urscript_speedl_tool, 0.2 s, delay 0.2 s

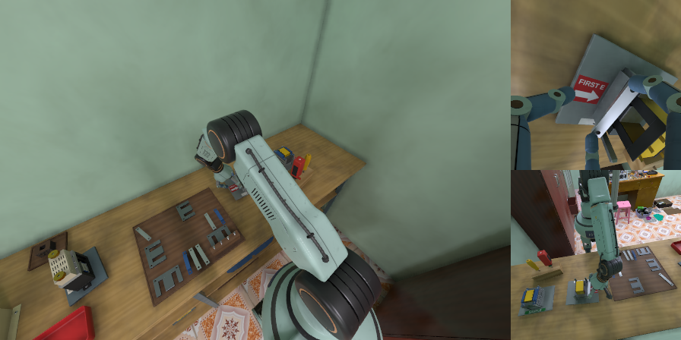R -125 714 569, 32 93 17, 83 -36 43, 79, tips 0 -35 145, 48 22 146, -50 22 146. Base. Camera 768, 0 73 68, 100 0 0

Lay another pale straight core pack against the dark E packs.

speedl(in_tool([-0.007, 0.018, 0.006, 0.01, 0.04, -0.11]), a=5)
rq_move(140)
set_thumb([0.000, 0.000, 0.000])
set_index([0.000, 0.000, 0.000])
set_middle([0.000, 0.000, 0.000])
set_base([0.000, 0.000, 0.00])
